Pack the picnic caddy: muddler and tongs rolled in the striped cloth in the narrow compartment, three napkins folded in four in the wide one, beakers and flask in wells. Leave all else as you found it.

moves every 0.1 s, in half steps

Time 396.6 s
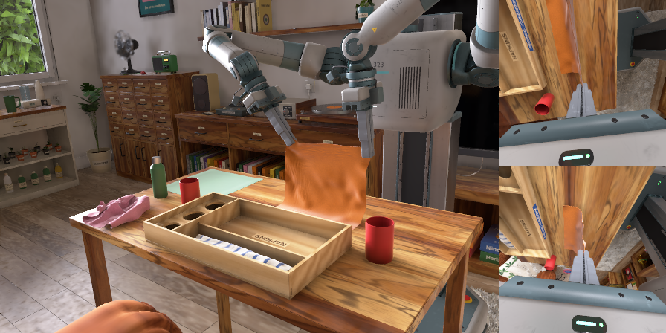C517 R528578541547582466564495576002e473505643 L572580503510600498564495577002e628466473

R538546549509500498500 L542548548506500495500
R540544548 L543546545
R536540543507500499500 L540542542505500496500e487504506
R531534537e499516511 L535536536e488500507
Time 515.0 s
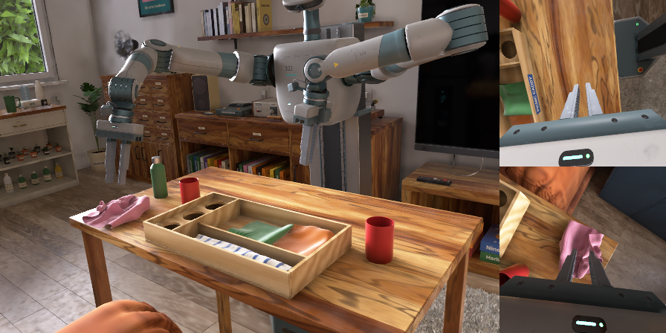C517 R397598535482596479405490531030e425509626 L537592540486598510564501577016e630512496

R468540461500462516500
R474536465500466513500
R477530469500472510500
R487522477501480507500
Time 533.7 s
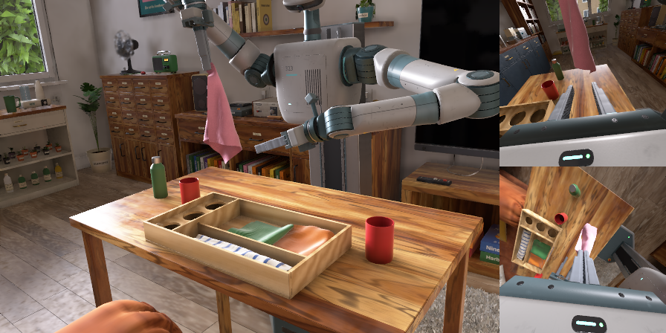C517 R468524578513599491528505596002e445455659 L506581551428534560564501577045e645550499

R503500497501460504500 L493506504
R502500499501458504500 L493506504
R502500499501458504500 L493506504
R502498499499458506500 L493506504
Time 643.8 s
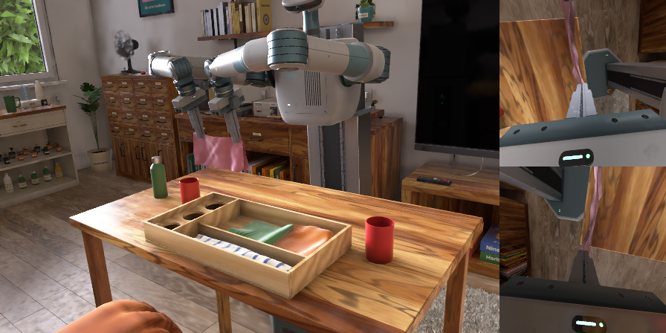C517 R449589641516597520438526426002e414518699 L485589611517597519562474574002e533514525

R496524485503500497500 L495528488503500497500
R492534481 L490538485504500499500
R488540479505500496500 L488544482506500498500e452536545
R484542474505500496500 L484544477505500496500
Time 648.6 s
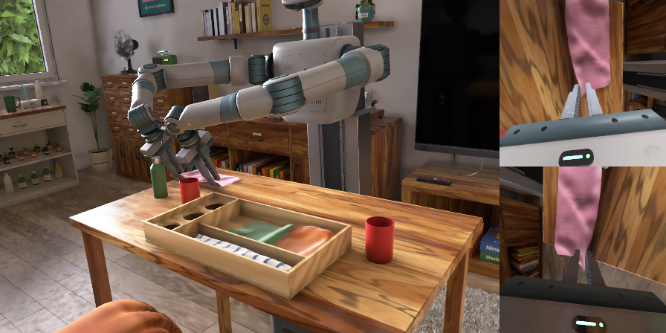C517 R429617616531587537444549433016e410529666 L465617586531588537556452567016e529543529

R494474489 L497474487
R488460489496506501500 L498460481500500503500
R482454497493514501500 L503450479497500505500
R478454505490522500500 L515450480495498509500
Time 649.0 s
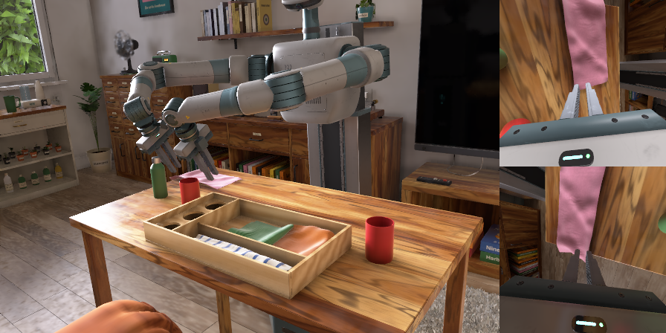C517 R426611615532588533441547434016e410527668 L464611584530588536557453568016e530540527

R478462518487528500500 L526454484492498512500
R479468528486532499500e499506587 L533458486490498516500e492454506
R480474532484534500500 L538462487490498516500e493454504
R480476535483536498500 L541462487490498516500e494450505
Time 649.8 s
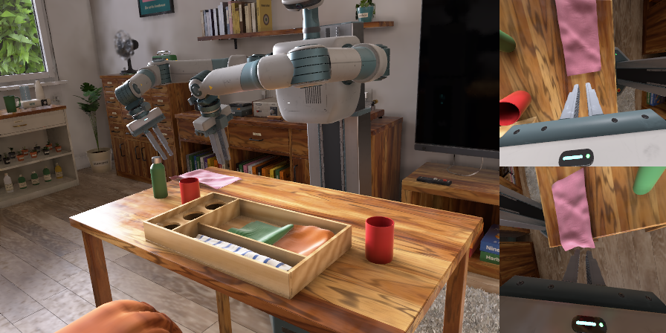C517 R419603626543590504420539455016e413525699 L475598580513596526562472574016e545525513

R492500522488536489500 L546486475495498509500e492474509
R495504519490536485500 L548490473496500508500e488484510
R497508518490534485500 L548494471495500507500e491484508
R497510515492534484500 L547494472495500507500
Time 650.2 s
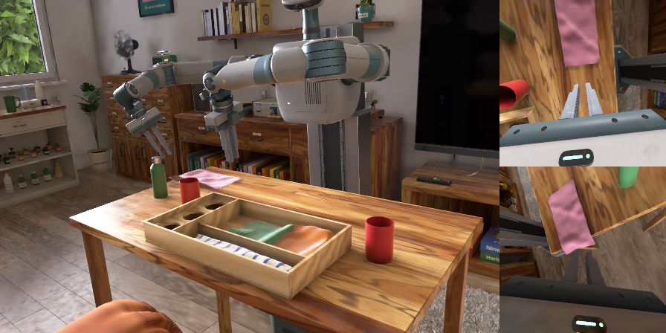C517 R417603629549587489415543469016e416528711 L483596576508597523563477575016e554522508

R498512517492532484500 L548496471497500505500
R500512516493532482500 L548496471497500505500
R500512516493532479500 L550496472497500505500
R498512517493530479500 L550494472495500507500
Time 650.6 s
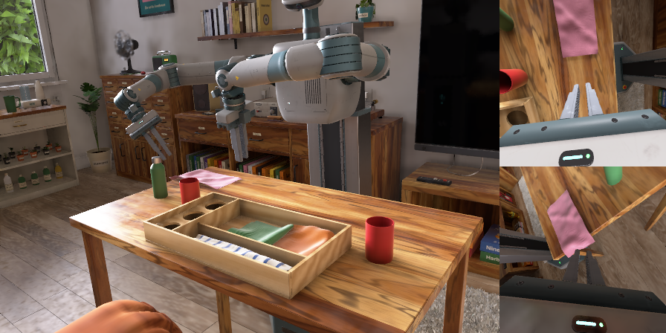C517 R416605632554580475416551483016e419530719 L490595571504598521563481575016e562521503

R497512515492530478500 L548494471495500507500
R498512517494528477500 L548494471496500508500
R500510516495528475500 L548496471496500508500
R500512516495526475500 L550496469496498508500
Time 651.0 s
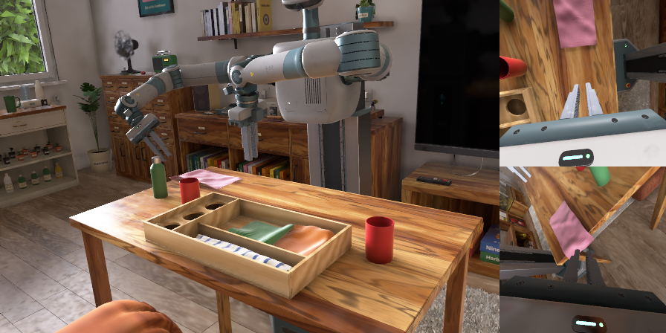C517 R415607635559572463422562494016e422532726 L498593567500598519564486576016e572520499

R500510516495524475500 L550496469497498505500e488476507
R498512517497524474500 L550496469497500505500
R500512516496522473500 L551496468497500505500
R501516514497522471500 L554498465495500507500
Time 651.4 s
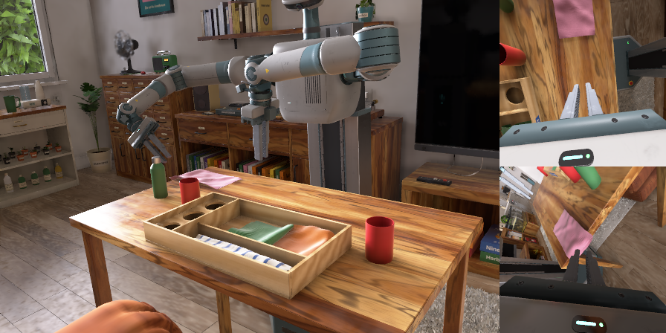C517 R415609638564561453431573502016e424534730 L506592562496599516564490576016e582518496

R505518509497520468500 L558498460495500507500
R508520504500518466500 L564500455497500505500
R511522501500516466500 L567500450497500505500
R512522498502516465500 L570502447498500504500
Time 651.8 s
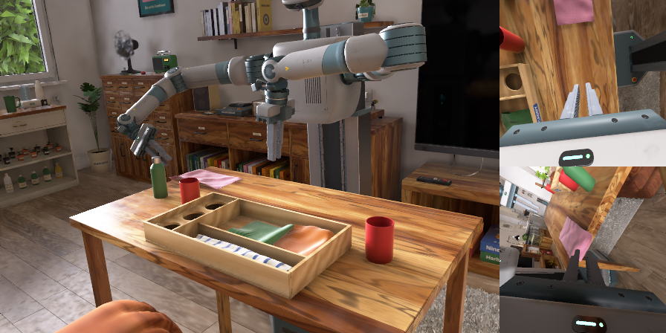C517 R415612639569548445447584507016e424536729 L516592555492599514564494577016e596519493

R513524500501516463500 L572502446497500505500e523484499
R513526500502514462500 L573502447497500505500e526482500
R513526500502512462500 L573502447497500505500e523482502
R512524498504510463500 L570502447497500505500e523484502
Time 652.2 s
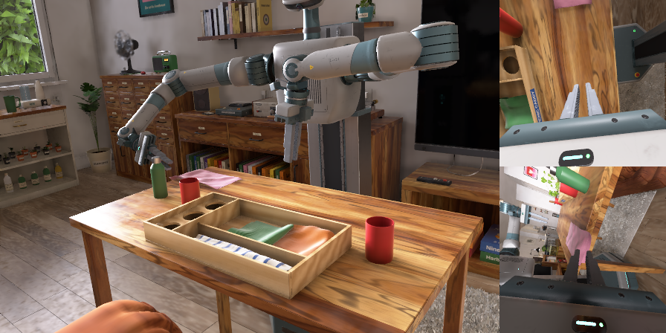C517 R416616639573533440467594511016e422539725 L527592547489599512564498577016e614520492

R512522498503508466500 L564504452498500504500
R510518497501506470500 L557504459498500504500
R510512497501504479500 L540502470
R509508498501502486500 L525502480
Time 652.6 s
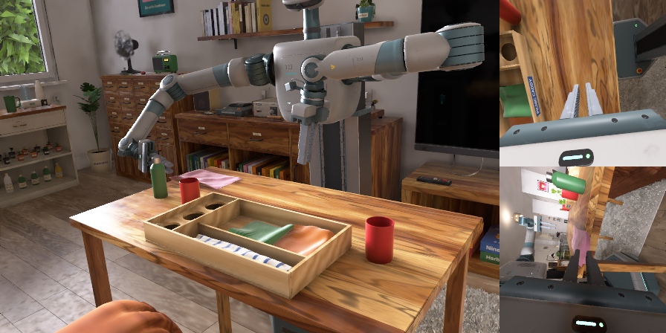C517 R417619639575522437482598513016e420544720 L536592541487599511564500577016e629521494

L511502488
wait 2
R506502501 L503502497
hold
L503502497
hold
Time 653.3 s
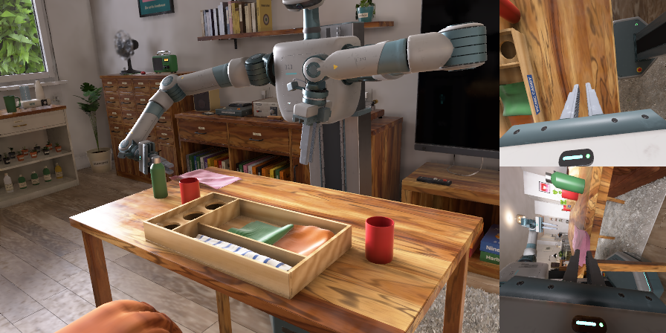C517 R417619639575520437484598513016e420545719 L537592540487599511564500577016e631522494

hold
R504500502 L502504493
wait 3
R504500499
hold
hold
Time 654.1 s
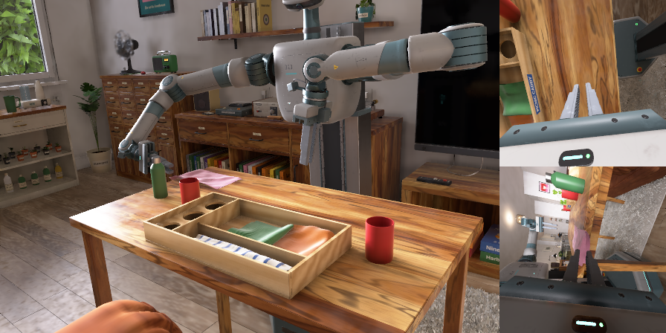C517 R417619639575520437484598513016e420545719 L537592540487599511564500577016e631522494

R506502498502500499540
R510504497500500497540
R516510494498500494540
R522514489494500492500
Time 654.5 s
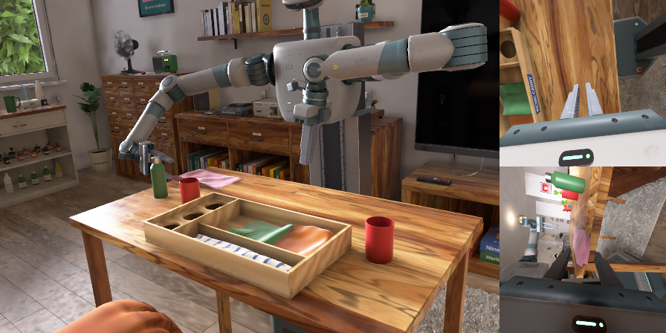C517 R418620638576519437486598512060e420545719 L537592540487599511564500577016e631522494

R525516487492500491500
R529516484491500489500
R530516486493500488500e490550446
R530518486491500489500
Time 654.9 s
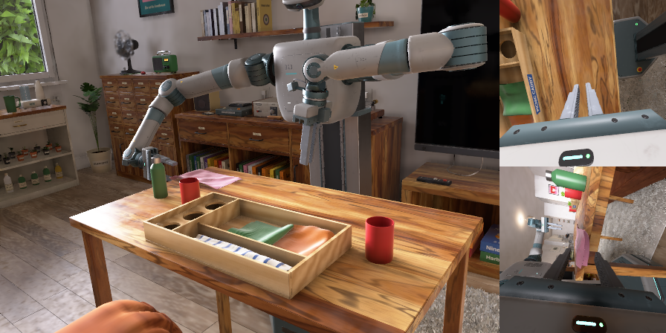C517 R422622636576511436492599507060e419549715 L537592540487599511564500577016e631522494

R529516484492500491500
R530512480494500492500
R533508478
R537504475
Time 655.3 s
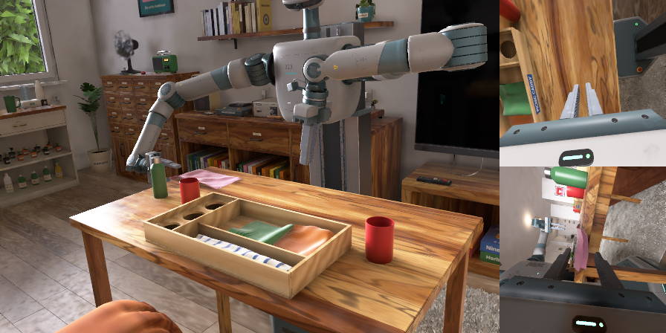C517 R426624633577505436496600503060e418552712 L537592540487599511564500577016e631522494

R535502474
R535500474
R534498475
R529496479
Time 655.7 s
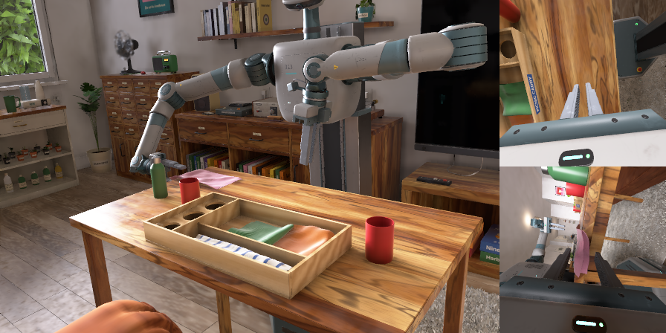C517 R432624629577505436496600503060e418552712 L537592540487599511564500577016e631522494

R520490486
R509484492
R503478500
R500476503
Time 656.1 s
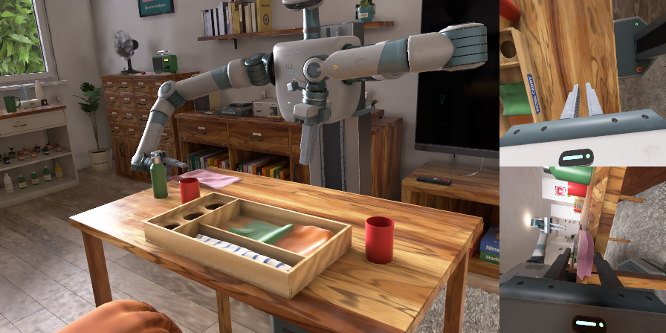C517 R433622628577505436496600503060e419551713 L537592540487599511564500577016e631522494

R497476505
R497476505
R497474505
R498474504
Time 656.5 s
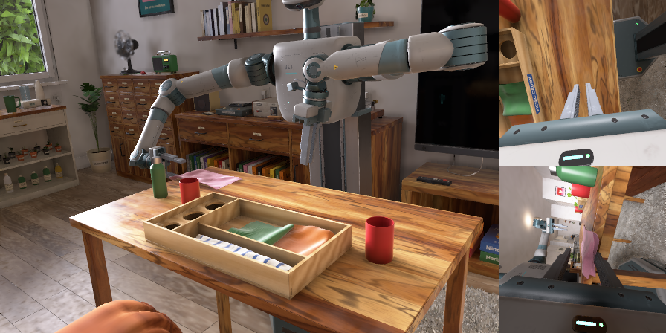C517 R431617629577505436496600503060e419549716 L537592540487599511564500577016e631522494

R501474502
R504478499
R511484494
R515490490
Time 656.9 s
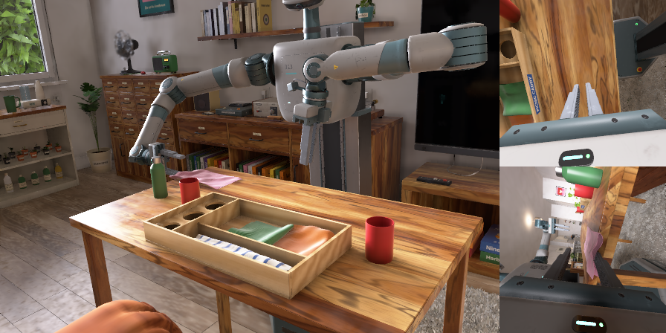C517 R432614629577505436496600503060e420547718 L537592540487599511564500577016e631522494

R514496489
R514498491
hold
hold
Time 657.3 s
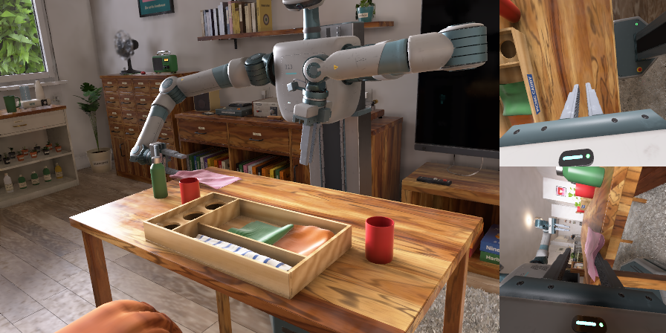C517 R433613628577505436496600503060e420547718 L537592540487599511564500577016e631522494

hold
hold
R503504497500500500460
R503504497500500500460e492516475
R504508499500500500460
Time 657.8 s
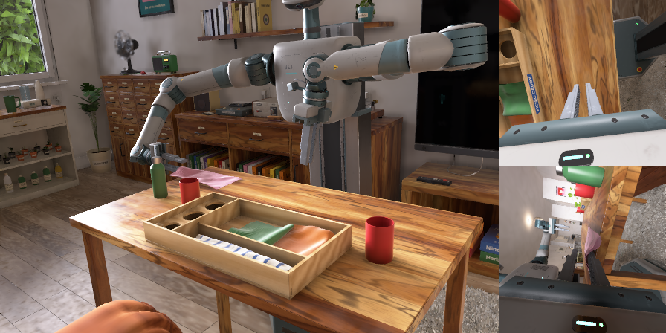C517 R433614628577505436496600503020e420547718 L537592540487599511564500577016e631522494

R504510499500500500480
R506512501
R504512499
R504514499
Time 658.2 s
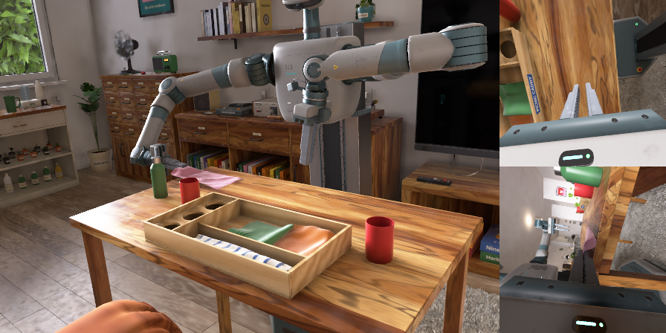C517 R433615628577505436496600503002e419547717 L537592540487599511564500577016e631522494

R504514499
R504514499
R504512499
R504510499
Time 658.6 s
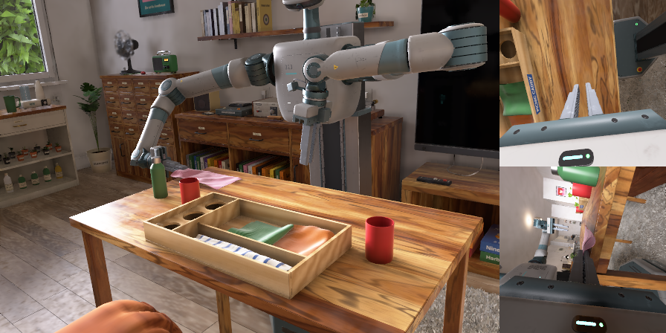C517 R433617628577505436496600503002e419548715 L537592540487599511564500577016e631522494

hold
R506504498
hold
hold
hold
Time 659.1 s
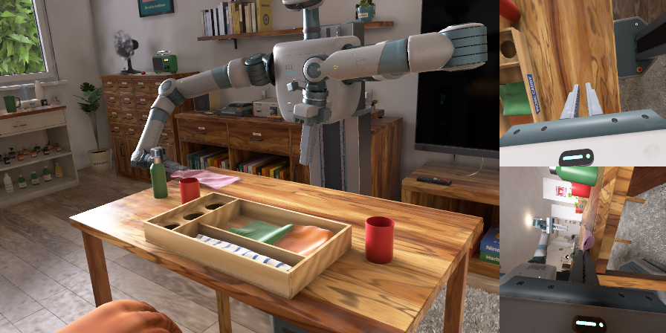C517 R433618628577505436496600503002e419549715 L537592540487599511564500577016e631522494

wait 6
R506498498503500500500
R507492496505500503500
R509480492509500511500
R512466490514500517500
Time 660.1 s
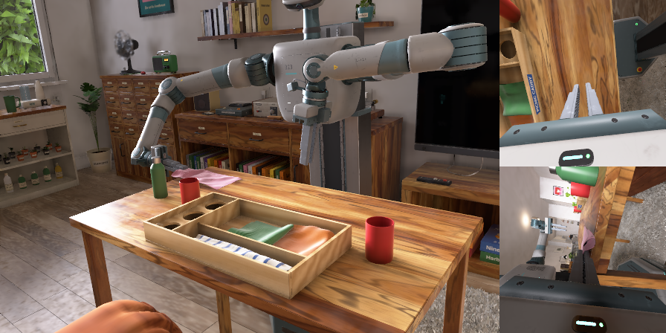C517 R434616627576509436493600506002e419547716 L537592540487599511564500577016e631522494

R517452486519500523500
R520442483523500528500
R522436482524500529500
R523432481527500530500
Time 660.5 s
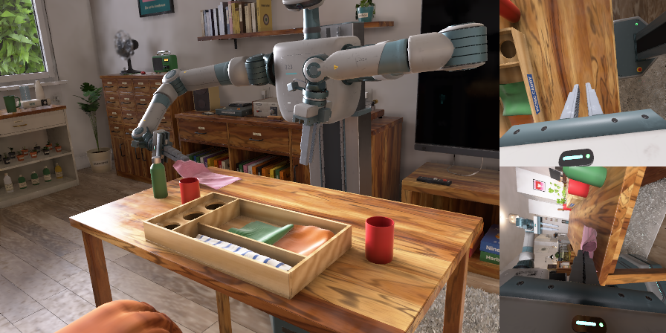C517 R436607625573528438478596518002e422539726 L537592540487599511564500577016e631522494

R528430477527500530500
R531430472527500530500
R537430467524500529500
R539428463523500525500
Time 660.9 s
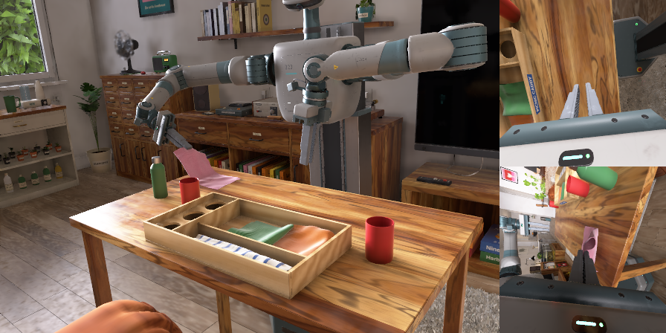C517 R441595620567548443462587531002e425534731 L537592540487599511564500577016e631522494

R542428460523500525500
R544428459522500523500
R545428457523500525500
R545428457523500525500e488472476
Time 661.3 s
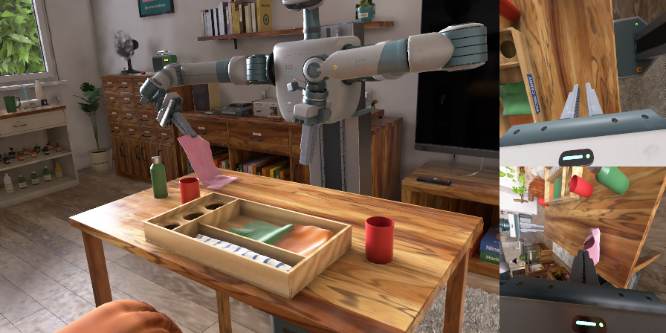C517 R447583614559564450451577541002e423531727 L537592540487599511564500577016e631522494

R544428456523500525500e485464466
R546428455520500525500
R546430452520500525500
R546432449519500523500
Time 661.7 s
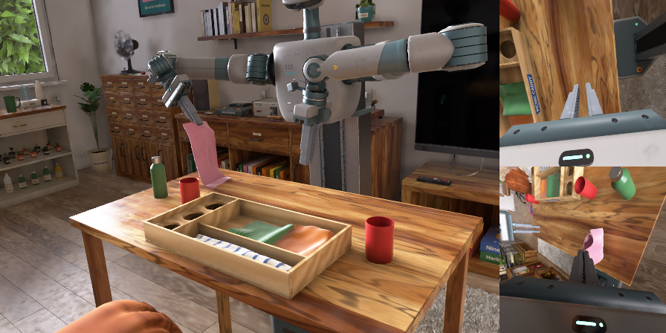C517 R454571607549577459441564549002e418522715 L537592540487599511564500577016e631522494

R547436443518500522500
R547442438515500519500
R549446431511500517500
R548448427510500515500e498454447
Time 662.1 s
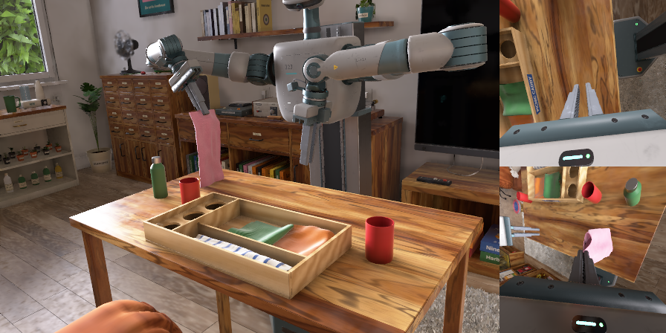C517 R461561597540585466435553554002e414510696 L537592540487599511564500577016e631522494

R549452424509502514500
R549452424509502514500
R549452424507500515500
R549452424507500515500
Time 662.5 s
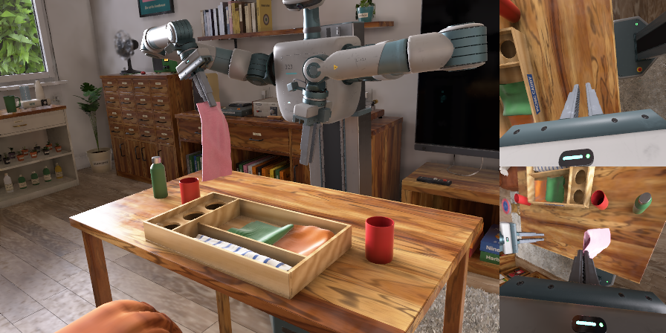C517 R469553585533590470431544557002e416497676 L537592540487599511564500577016e631522494

R549452424507500515500
R546454423509502514500
R542460422507502512500e519468463
R536468418503500510500
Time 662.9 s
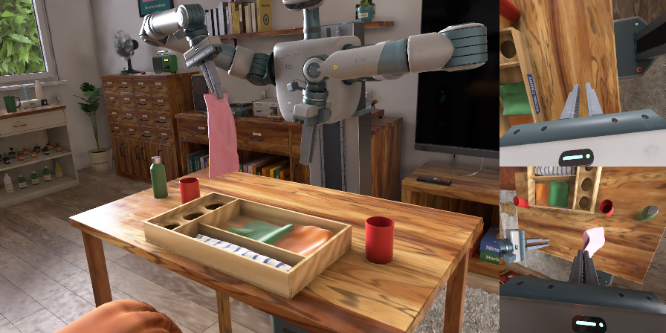C517 R476546572526593475428536559002e422486658 L537592540487599511564500577016e630522494

R527478416501500507500
R520486414
R516492412497500503500
R513496409497500503500
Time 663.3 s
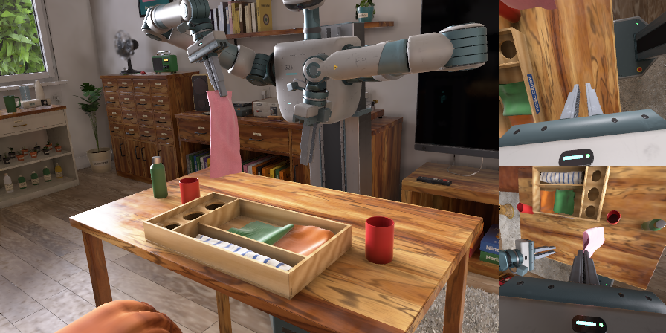C517 R479543558524594475427534559002e428482644 L537592540487599511564500577016e630522494

R513496409
R513496409495500504500
R513498409
R512498410
